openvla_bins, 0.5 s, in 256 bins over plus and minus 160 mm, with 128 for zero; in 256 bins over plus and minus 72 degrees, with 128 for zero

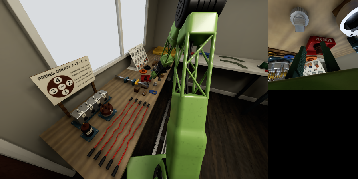R 195 -119 992, -26 37 89, -87 32 -38, 40. Base. Head -4 40. Camera 605, 0 -77 -64

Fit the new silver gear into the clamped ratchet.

144 143 107 131 146 143 97 128 128 128 128 128
